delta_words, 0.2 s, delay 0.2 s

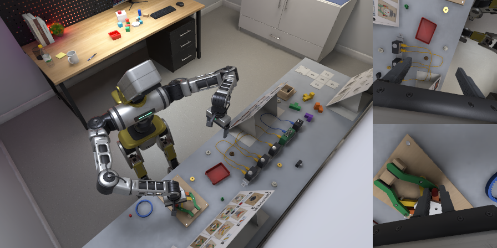R -111 1255 462, 0 100 0, -97 0 -24, 20. L 107 955 727, 0 100 0, -69 0 72, 95. Base. Camera 1303, -4 78 63, 100 5 0

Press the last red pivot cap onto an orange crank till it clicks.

R left 1 up 24 tipaway 0 L up 1 B500500500
